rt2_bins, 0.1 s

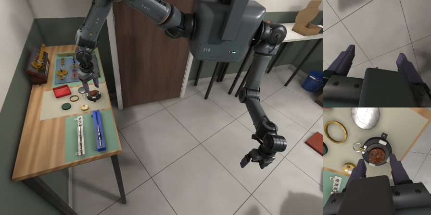R 161 -686 916, 0 0 -100, -82 57 0, 54. L 510 206 770, 0 0 -100, 0 -100 0, 94. Camera 926 -332 1566, -70 5 -71, -1 100 9

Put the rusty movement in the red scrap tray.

0 128 127 121 128 128 128 109 128 128 128 128 128 128 0
